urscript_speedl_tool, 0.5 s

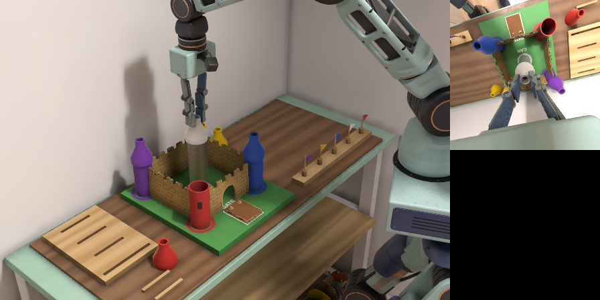R -85 739 1320, -1 100 0, -66 0 -75, 22. Base. Camera 986, -1 54 84, 100 2 0

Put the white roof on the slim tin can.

speedl(in_tool([0.001, 0.000, 0.029, 0.00, 0.00, 0.00]), a=5)
rq_move(219)
set_base([0.000, 0.000, 0.000])
